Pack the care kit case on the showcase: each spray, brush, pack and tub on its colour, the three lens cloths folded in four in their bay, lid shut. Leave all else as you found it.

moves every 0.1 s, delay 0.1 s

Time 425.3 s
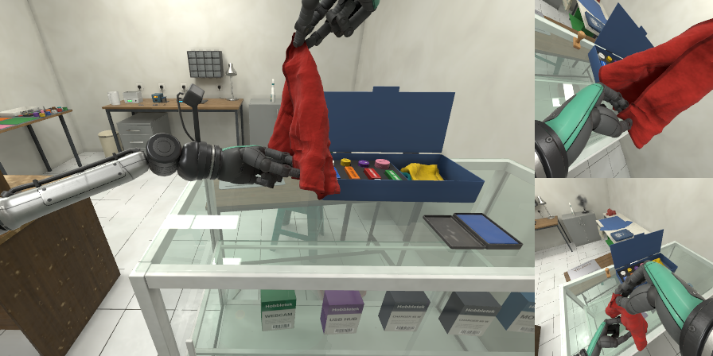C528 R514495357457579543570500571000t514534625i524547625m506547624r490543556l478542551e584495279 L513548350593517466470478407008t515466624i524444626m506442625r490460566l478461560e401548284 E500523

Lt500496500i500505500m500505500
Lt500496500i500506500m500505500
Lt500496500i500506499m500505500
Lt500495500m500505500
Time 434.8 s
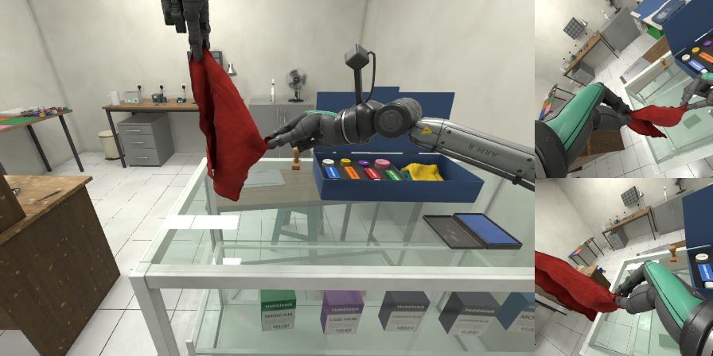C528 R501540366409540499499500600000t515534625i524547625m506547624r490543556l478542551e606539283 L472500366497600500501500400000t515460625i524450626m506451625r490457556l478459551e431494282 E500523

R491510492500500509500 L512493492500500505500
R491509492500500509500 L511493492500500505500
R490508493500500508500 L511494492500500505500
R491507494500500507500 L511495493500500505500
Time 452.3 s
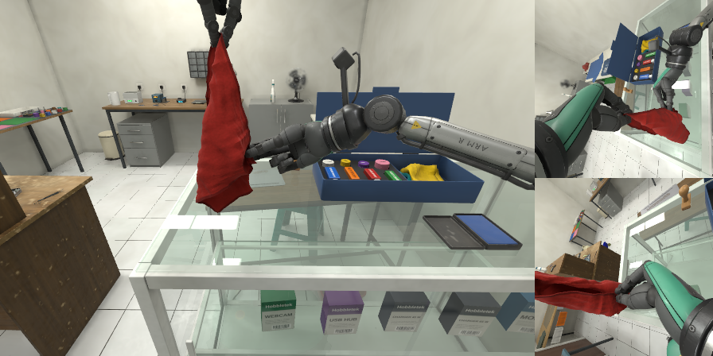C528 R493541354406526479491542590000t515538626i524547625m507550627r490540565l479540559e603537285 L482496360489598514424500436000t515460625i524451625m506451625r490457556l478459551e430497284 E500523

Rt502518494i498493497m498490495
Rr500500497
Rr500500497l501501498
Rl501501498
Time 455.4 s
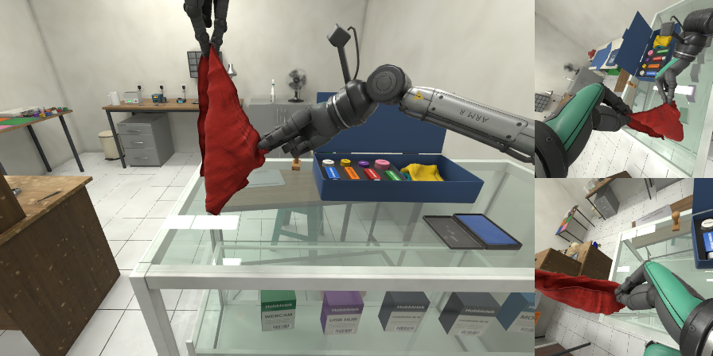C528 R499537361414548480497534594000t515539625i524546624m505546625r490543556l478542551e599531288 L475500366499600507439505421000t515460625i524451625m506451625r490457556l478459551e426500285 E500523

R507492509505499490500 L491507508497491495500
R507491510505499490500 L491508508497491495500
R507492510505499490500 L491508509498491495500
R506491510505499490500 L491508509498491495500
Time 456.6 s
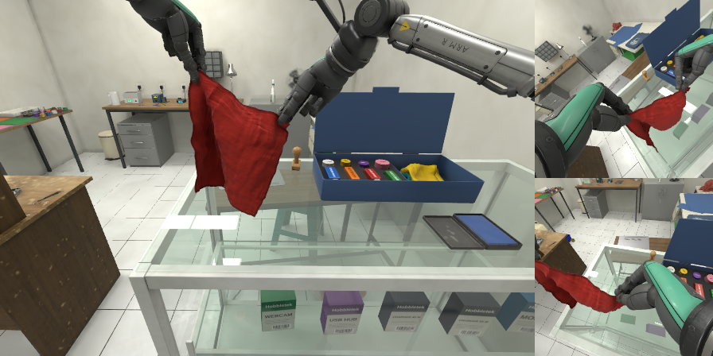C528 R508528375444582490501512599000t514539625i524546624m505546625r490543556l478542551e585517292 L466512376521598499477504403000t515460625i524450625m506452625r490457556l478459551e419508286 E500523

R503490508504499491500 L496510507498491495500
R503491508504499492500 L496510506498492495500e495502498
R502491508504499492500 L495509506498493496500
R501492507504499493500 L496507506498493496500
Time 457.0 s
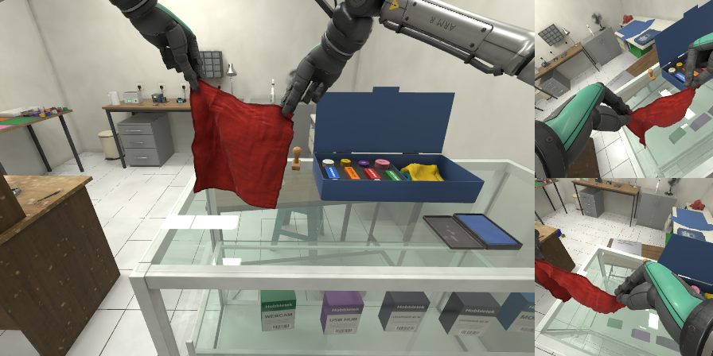C528 R509524378453588494501508600000t514540625i524546624m505546625r490543556l478542551e578513293 L464515379527596499487502401000t515460625i524450625m506452625r490457556l478459551e417508286 E500523

R501491506504500493500 L497506505499494496500
R501493506503500494500 L498507504499495497500
R500493505503499495500 L499507503499495498500
R501495504502499496500 L499505503499496498500
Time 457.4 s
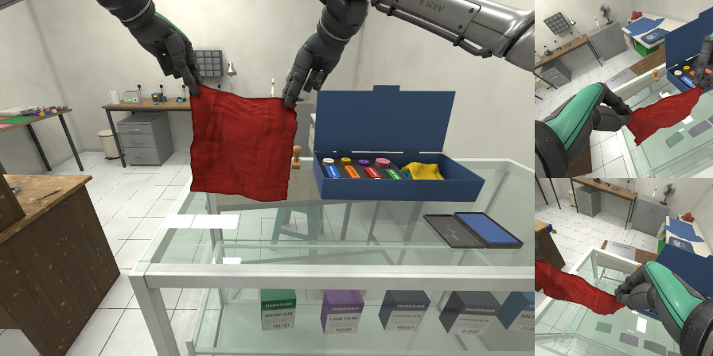C528 R510521381462592498500503600000t514540625i524546624m505546625r490543556l478542551e574511293 L463518381532595500496501400000t515460625i524450625m506452625r490457556l478459551e416510286 E500523

R501496503502500497500 L499504503499497498500
R500497502501500498500 L499502502
R500498501501500498500 L499501501500498499500
hold
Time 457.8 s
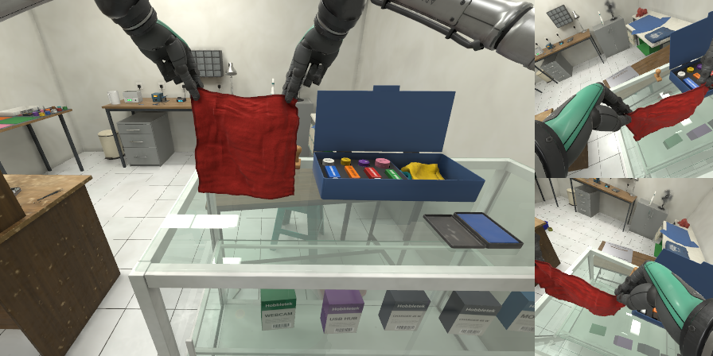C528 R510520382465594499500500600000t514540625i524546624m505546625r490543556l478542551e571510293 L463520382534594500500500400000t515460625i524450625m506452625r490457556l478459551e416510286 E500523

hold
hold
hold
hold
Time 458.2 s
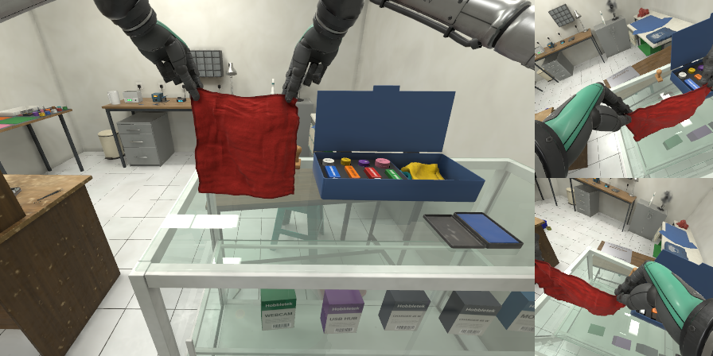C528 R510520382466594500500500600000t514540625i524546624m505546625r490543556l478542551e571509293 L463520382534594500501500400000t515460625i524450625m506452625r490457556l478459551e416510286 E500523

hold
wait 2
R500503502 L501503501
R500508504 L501508503
R500513505 L500513505
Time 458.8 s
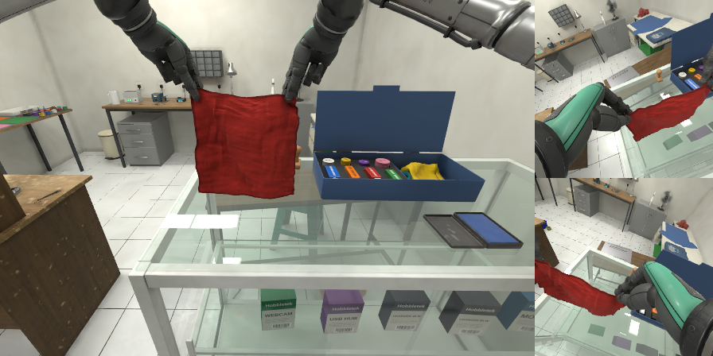C528 R510521383466594500500500600000t514540625i524546624m505546625r490543556l478542551e571510293 L463521382534594500501500400000t515460625i524450625m506452625r490457556l478459551e416511287 E500523

R501517505500499501500 L499516505500501500500
R501521502 L500520501
R500523497e515506499 L500523496
R500524490 L500524490
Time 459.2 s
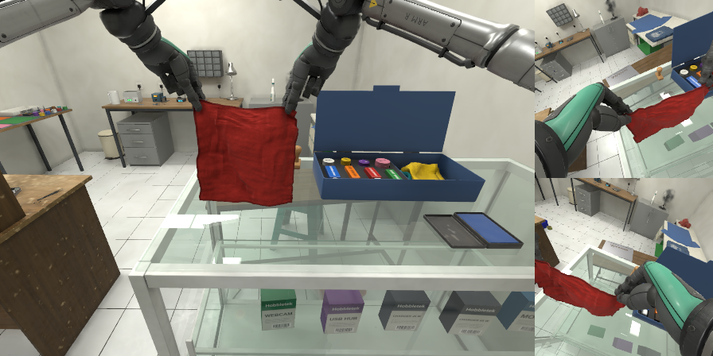C528 R510530384465594500499500600000t514540625i524546624m505546625r490543556l478542551e575514294 L463530383534594500500500400000t515460625i524450625m506452625r490457556l478459551e412515286 E500523

R500524484 L500523484
R500524481 L499524481
R500522481 L499523481
R500522481502500500500 L500522481502500500500e479506486
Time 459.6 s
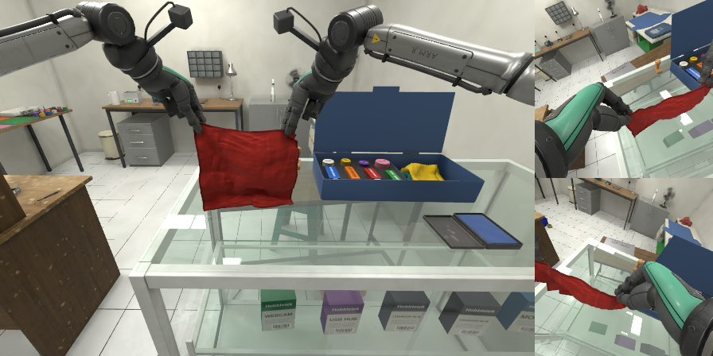C528 R511539378465594500499500600000t514540625i524546624m505546625r490543556l478542551e585517292 L463539377534594500500500400000t515460625i524450625m506452625r490457556l478459551e403520282 E500523

R500522480503500500500 L500522481503500500500
R500521479503500500500 L499521479504500500500
R500520478504500500500 L499521478504500500500
R499520478503500500500 L499520478503500500500
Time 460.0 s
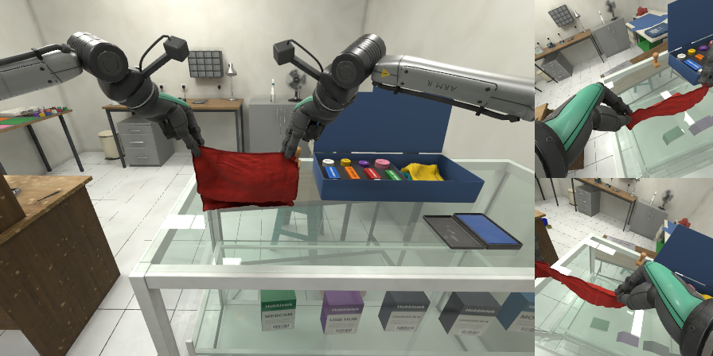C528 R511548370465594504499495600000t514540625i524546624m505546625r490543556l478542551e594520288 L463548369534594505500506400000t515460625i524450625m506452625r490457556l478459551e394523275 E500523

R499519478502500500500 L500520479502500500500
R500520479 L500520479
R500520479 L500519479
R500519478 L500519478500500500500
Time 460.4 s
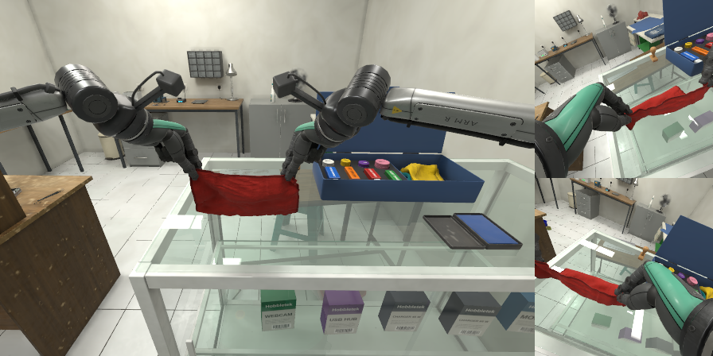C528 R511557361465593507500492600000t514540625i524546624m505546625r490543556l478542551e600522285 L463557360534594508500509400000t515460625i524450625m506452625r490457556l478459551e388527269 E500523

R500518478 L500519478
R500518478 L500518478
R500517479 L500517479
R499514481 L499515481e493504488
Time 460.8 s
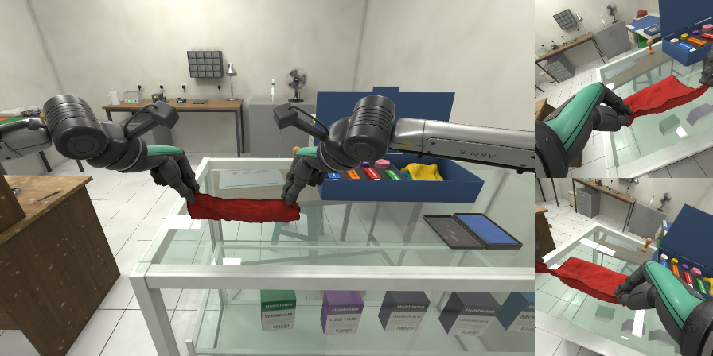C528 R511565351465593507499492600000t514540625i524546624m505546625r490543556l478542551e605525282 L463565351534594508500509400000t515460625i524450625m506452625r490457556l478459551e384531264 E500523

R499512484e505500495 L499512484e493501489
R500509488 L500508488
R500505492 L500505492
R500503495 L500503496
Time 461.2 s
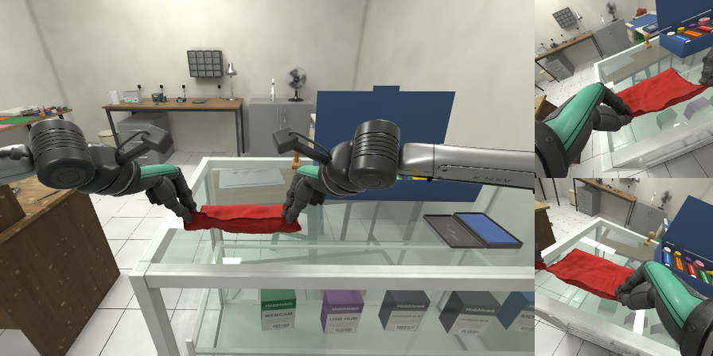C528 R511569345465593507499492600000t514540625i524546624m505546625r490543556l478542551e606525280 L463569345534594508500509400000t515460625i524450625m506452625r490457556l478459551e382531260 E500523

hold
hold
hold
hold
hold
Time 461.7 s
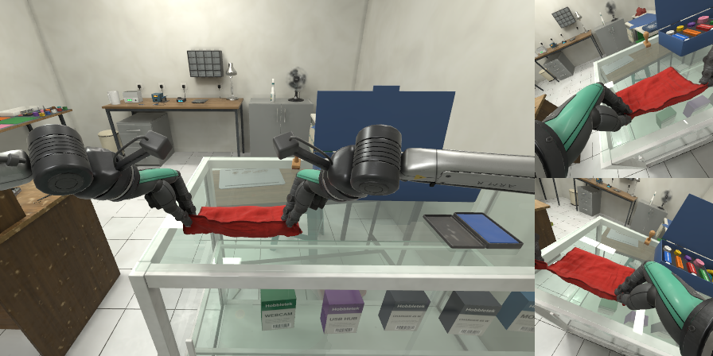C528 R511570344465593507499492600000t514540625i524546624m505546625r490543556l478542551e606525280 L463570344534594508500508400000t515460625i524450625m506452625r490457556l478459551e381531260 E500523

R500499497501500500500 L500499496
R500499494 L500499493501500500500
R500498490502500499500 L500498489
R500497487502500499500 L500497487502500500500
R500497484502500500500 L500497484502500500500
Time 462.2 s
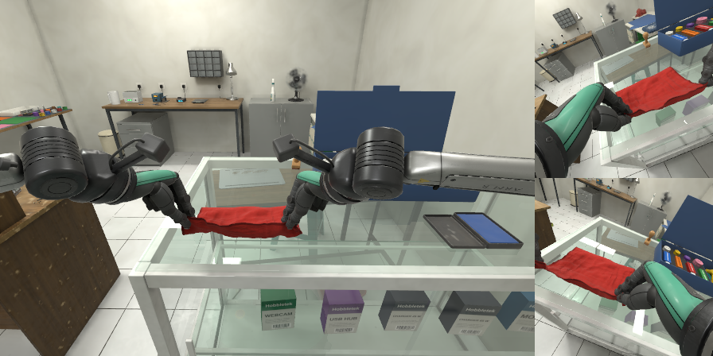C528 R511569341466594509499490599000t514540625i524546624m505546625r490543556l478542551e608525279 L463569340534594510500510401000t515460625i524450625m506452625r490457556l478459551e380532257 E500523

R500497482502500500500 L500498483502500500500
R500497483502500500500 L500498484502500500500
R500498485502500499500 L501498485
R500498489 L501498488501500500500
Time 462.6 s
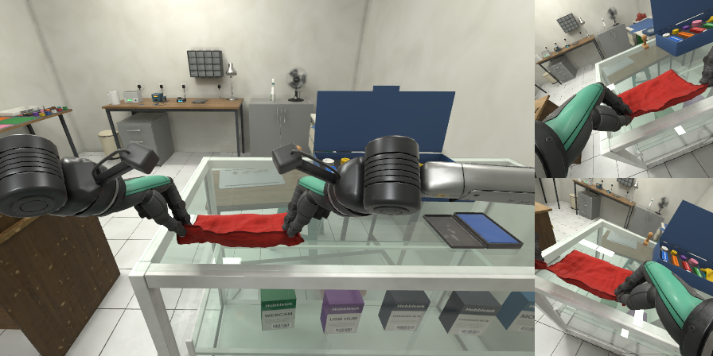C528 R511568335466593512500487599000t514540625i524546624m505546625r490543556l478542551e610525277 L463568334534593512501513401000t515460625i524450625m506452625r490457556l478459551e378533252 E500523

R500498492 L500498492
R500499496
L500500499500500500500
hold
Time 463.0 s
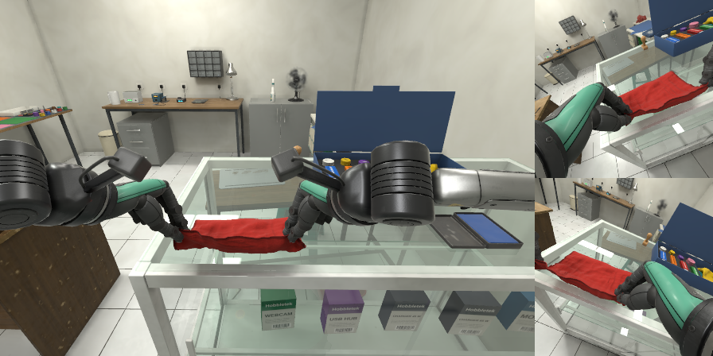C528 R511568332466593513499486599000t514540625i524546624m505546625r490543556l478542551e610525276 L463568331534593513501514401000t515460625i524450625m506452625r490457556l478459551e377534250 E500523

hold
hold
R500496501 L500496501499500500500
R500492503499500501500 L500492503498500500500
R500488505498500501500 L500488505497500500500
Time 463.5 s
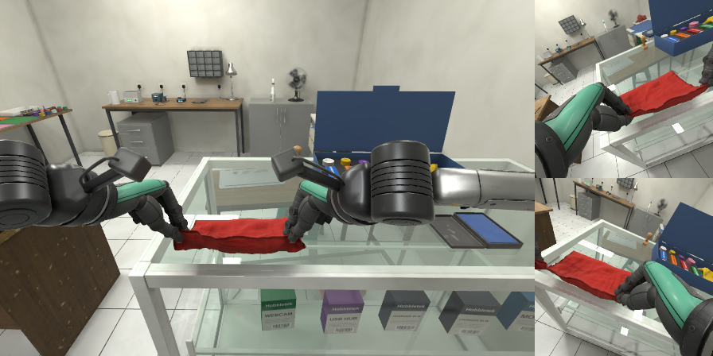C528 R511567332466593512499487599000t514540625i524546624m505546625r490543556l478542551e610524276 L463567332534593512501513401000t515460625i524450625m506452625r490457556l478459551e378533251 E500523

R500485507497499500500 L500485507497500500500
R500480510496499500500 L500480510496500500500
R500476513495500500500 L500477513495500500500
R500473515495500500500 L500474515495500500500
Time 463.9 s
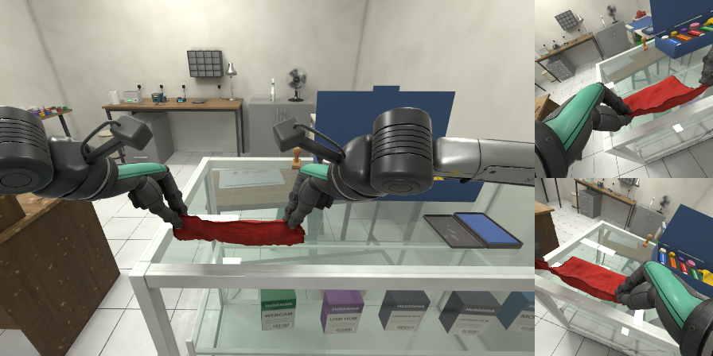C528 R511560335466594507499492600000t514540625i524546624m505546625r490543556l478542551e608521277 L463560335534594507501507400000t515460625i524450625m506452625r490457556l478459551e380530256 E500523

R501472516495500500500e491487504 L500472516495500500500e511484516
R501472517496500501500e490487504 L500471517496500500500e512483515
R500472518497500501500 L500472518497500500500
R500473519 L500473519
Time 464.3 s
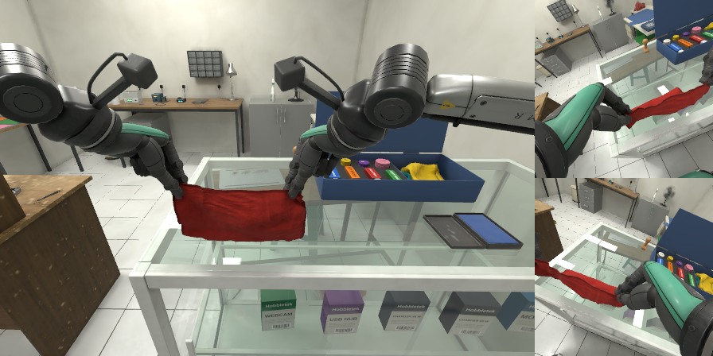C528 R511548342465594501499499600000t514540625i524546624m505546625r490543556l478542551e604517279 L463548342534594501500501400000t515460625i524450625m506452625r490457556l478459551e385524263 E500523

R500472520 L500472520
R500472521 L500472521
R501472521 L501471521
R501472522 L501472522
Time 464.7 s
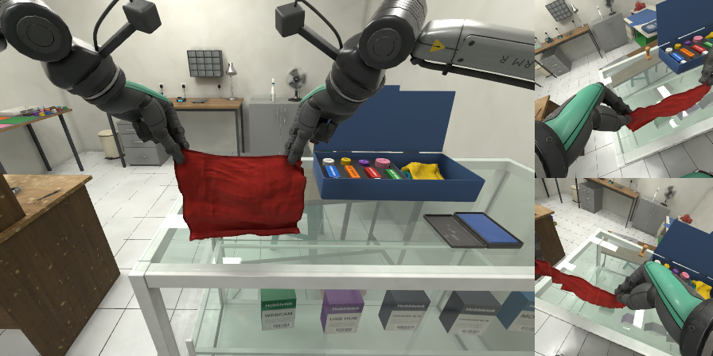C528 R511537351465594500499500600000t514540625i524546624m505546625r490543556l478542551e598513282 L463537350534594500500500400000t515460625i524450625m506452625r490457556l478459551e390519269 E500523

R501474523 L501475523
R500479525 L500479525e518488514
R500484526 L500484526e518489513
R500490527 L500489527
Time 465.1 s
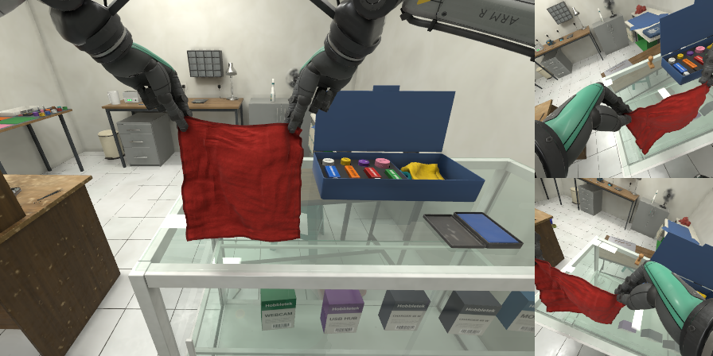C528 R511527361465594500499500600000t514540625i524546624m505546625r490543556l478542551e590510286 L463527361534594500500499400000t515460625i524450625m506452625r490457556l478459551e398514275 E500523

R500494528501501500500 L500493528
R500496529502501500500 L500496530502500500500
R500496530503500500500 L500497531503500500500
R501497530503500500500 L501497529503499500500
